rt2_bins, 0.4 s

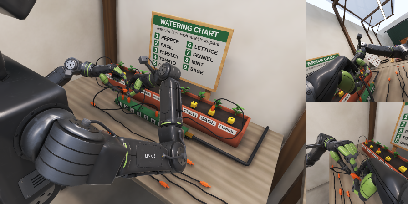R 457 23 205, -50 43 -75, 66 75 -1, 2, tips 18 34 106, 18 57 108, 6 45 63, -10 43 56, -22 41 51. L 449 40 235, 20 -75 -63, -41 52 -75, 19, tips 15 -23 124, 15 -71 125, 6 -44 74, -10 -40 66, -21 -39 60. Base. Camera -97 -470 664, 70 45 -56, 58 -81 8

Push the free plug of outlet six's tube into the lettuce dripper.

0 128 128 128 128 128 128 255 128 128 128 128 128 128 128 128 128 128 128 128 128 128 128 130 119 119 126 128 133 223 128 126 128 128 131 128 128 128 128 128 128 128 128 128 128 128 128 128
